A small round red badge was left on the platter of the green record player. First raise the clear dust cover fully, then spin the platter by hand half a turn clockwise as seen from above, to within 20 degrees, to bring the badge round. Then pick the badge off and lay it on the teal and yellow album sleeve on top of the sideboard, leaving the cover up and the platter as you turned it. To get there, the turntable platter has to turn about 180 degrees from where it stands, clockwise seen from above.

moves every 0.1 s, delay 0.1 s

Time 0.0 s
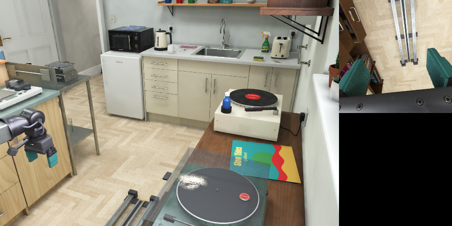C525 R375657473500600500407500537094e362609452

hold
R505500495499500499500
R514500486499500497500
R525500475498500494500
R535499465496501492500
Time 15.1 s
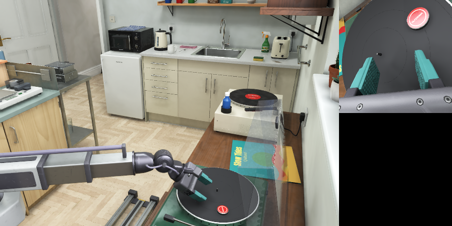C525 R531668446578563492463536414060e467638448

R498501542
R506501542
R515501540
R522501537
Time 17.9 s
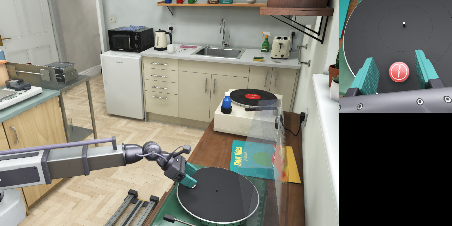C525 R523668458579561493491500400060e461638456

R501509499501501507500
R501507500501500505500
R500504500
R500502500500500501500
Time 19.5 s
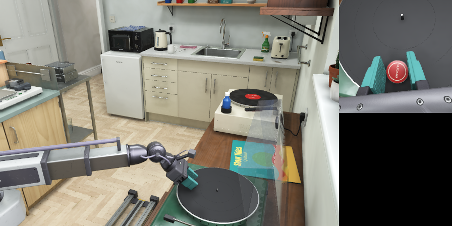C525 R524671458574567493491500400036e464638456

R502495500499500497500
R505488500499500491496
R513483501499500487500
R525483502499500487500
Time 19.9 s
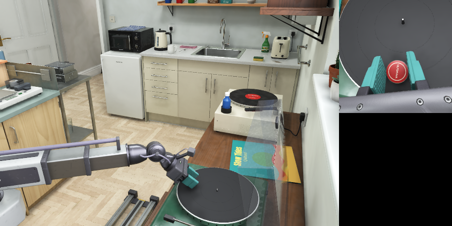C525 R525668458579561493491500400036e463638456

R538487503499500490500
R548494503
R552499503500500499500
R553502503500500501500
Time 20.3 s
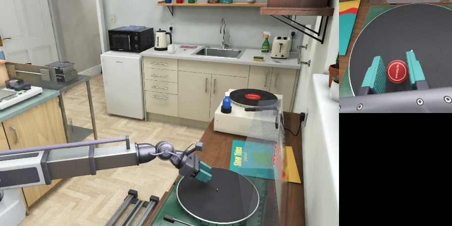C525 R543663460585552492491500400036e480638458

R552505504500499503500
R550508504500499505500
R549510503501500507500
R547512502501500508500
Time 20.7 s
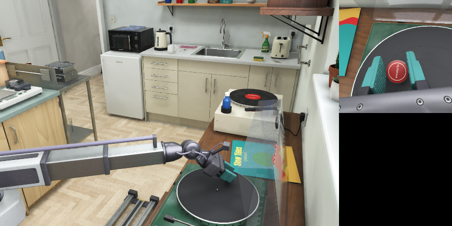C525 R565666462582557493492500400036e504638460

R541512502501500508500
R530510503501500507500
R518506502501500505500
R507503501
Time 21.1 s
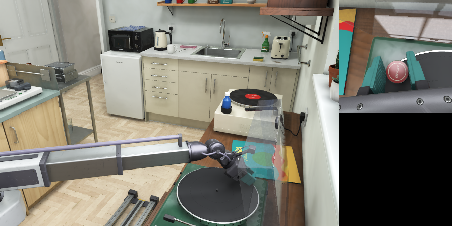C525 R580670463575565494491500400036e519638461

R501500500
hold
hold
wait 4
B502500500
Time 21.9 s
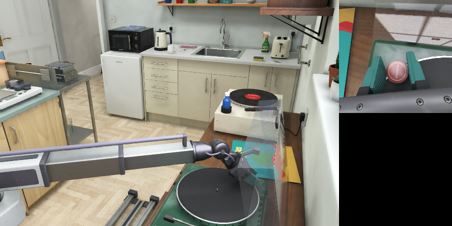C525 R582671463574567494491501400036e521638461

B503500500
B504500500
R500500500 B504500500
B505500500
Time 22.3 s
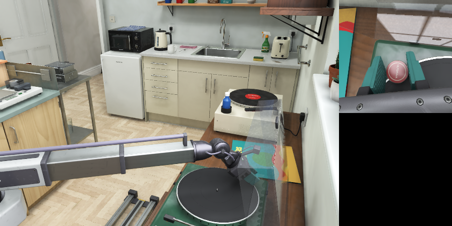C525 R583671465574567494491501400036e522638463

B506500500
B507500500
B507500500
B507500500
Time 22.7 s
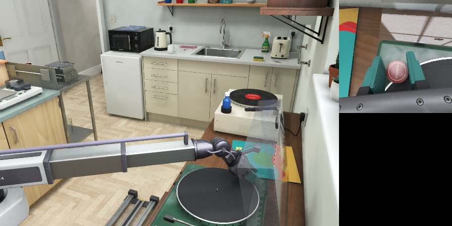C525 R584671467574567494491501400036e523638465

B508500500
B509499500
B509499500
B509501500
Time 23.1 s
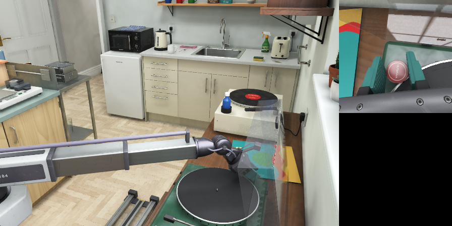C525 R585671470574567494491501400036e524638468

B510501500
B510499500
B511499500
B511500500
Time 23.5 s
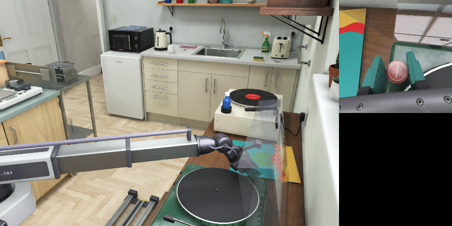C525 R587671475574567494491501400036e526638473

B511500500
B510500500
B511500500
B511500500
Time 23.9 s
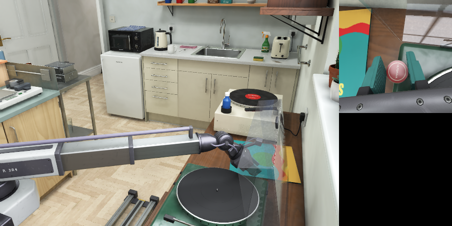C525 R588671478574567494491501400036e528638476

B511500500
B510500500
R500501501498499501500 B510500500
B510500500
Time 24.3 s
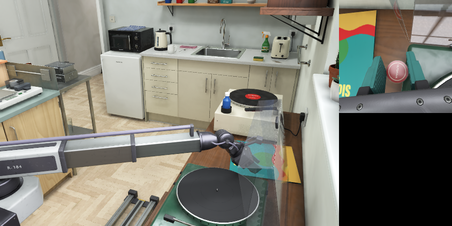C525 R590670482575566496490505401036e529638480

R500500501499500500500 B492500500
R500501502 B482500501
B486500501
hold
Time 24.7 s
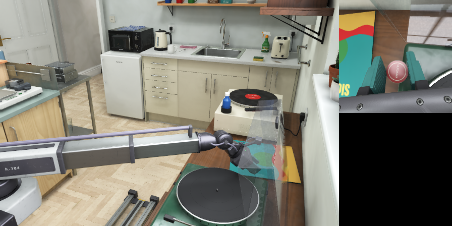C525 R588670479575566496491504401036e527638478

hold
hold
hold
hold
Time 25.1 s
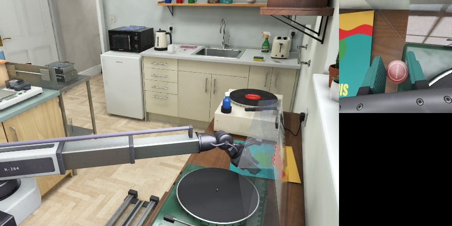C525 R589670479575566495491504401036e528638477

hold
hold
hold
hold
R500500500
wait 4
R494500503
R487501505499499501500
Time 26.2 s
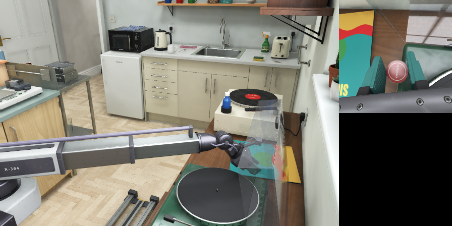C525 R588670480575566495490504401036e527638477

R482501507498498501500
R481502508498498502500
R483502508498499502500
R487501505499499501500
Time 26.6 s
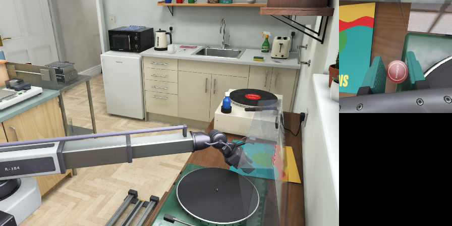C525 R582671482574567495493501400036e521638479

R493501503
R498500501
hold
hold
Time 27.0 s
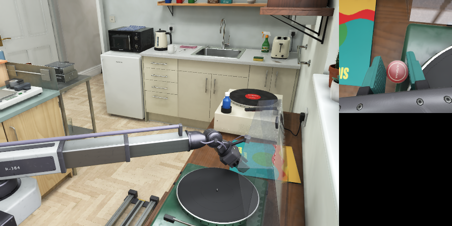C525 R578671484574568495493500400036e518638480

B503500500
B512500500
B524500500
B536500500
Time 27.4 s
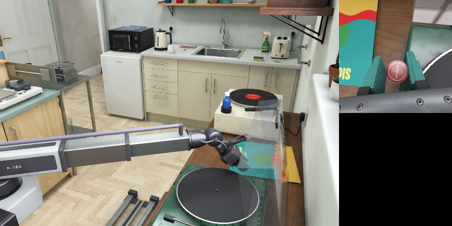C525 R580671488574568496494501400036e520638485

B546500500
B555500500
B561500500
B563500500
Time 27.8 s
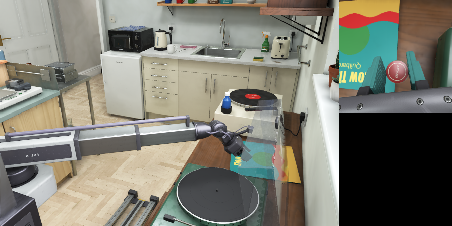C525 R589671510574568495493500400036e528638506

B563499500
B560499500
B554500500
B546500500
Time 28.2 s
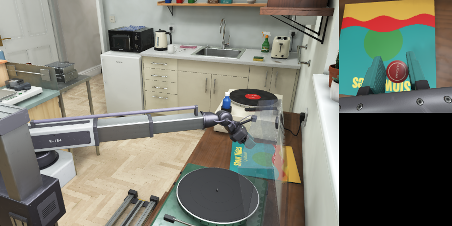C525 R599671534574568495493500400036e538638531

B537500500
B526500500
B514500500
hold
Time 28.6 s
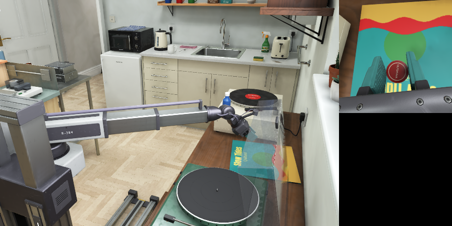C525 R603671546574568495493500400036e543638543

hold
hold
hold
hold
hold
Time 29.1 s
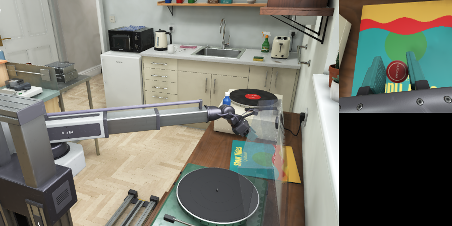C525 R603671545574568495493500400036e543638542

R500502500
R500507500e500507500
R500515500e500515500
R500523500e501520500
R500528500e502523500
